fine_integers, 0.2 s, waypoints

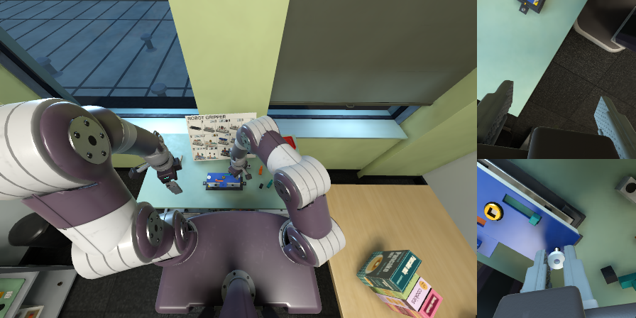R 407 3 114, 0 0 -100, 71 -71 0, 19. L 275 245 348, 0 0 -100, -94 -33 0, 94. Base. Head 0 58. Camera 11 1 916, 53 0 -85, 0 -100 0
40706,334,11385,-28990,-12016,51,1873,27527,24517,34844,25638,-18102,-54,9400,0,0,0,13,10068

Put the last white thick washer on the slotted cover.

40701,301,10800,-28994,-12019,52,0,27511,24532,34845,25644,-18106,-59,9400,-2,-24,-1,6,10068
